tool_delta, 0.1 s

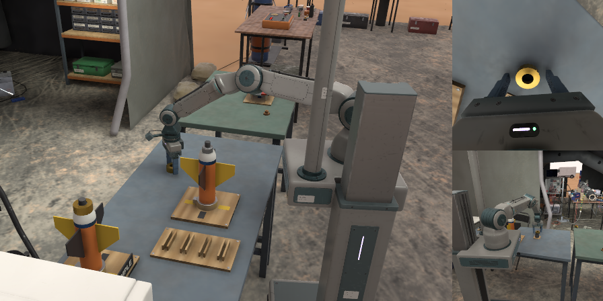R -192 907 1566, 0 100 0, -38 0 92, 76. Base. Camera 1685, 1 47 88, 100 -3 0

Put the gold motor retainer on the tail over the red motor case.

R500500500500500500460 B500500500
